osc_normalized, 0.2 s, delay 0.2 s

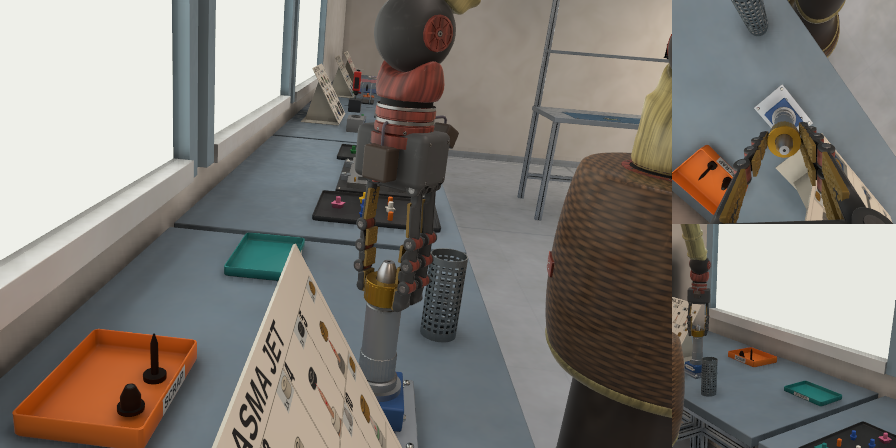R 430 386 185, 0 0 -100, -89 45 0, 48. Camera 349 1022 460, 21 -92 -31, -96 -25 8

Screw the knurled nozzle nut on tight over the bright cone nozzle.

[0.005, -0.002, 0.000, 0.005, -0.006, -0.166, 0.41]
